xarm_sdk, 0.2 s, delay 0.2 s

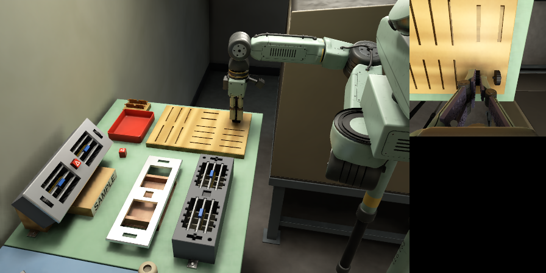R 542 -342 33, 0 0 -100, 0 -100 0, 7. Base. Camera 428 666 706, 18 -78 -61, -98 -21 -2
arm.set_servo_cartesian([542.0, -342.4, 33.1, -180.0, 0.0, 0.3])
arm.set_gripper_position(48)
base.move(0.0, 0.0, 0.0)

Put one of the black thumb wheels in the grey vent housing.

arm.set_servo_cartesian([542.5, -322.7, 88.4, -180.0, 0.1, 0.3])
arm.set_gripper_position(0)
base.move(-0.1, 0.0, 0.0)
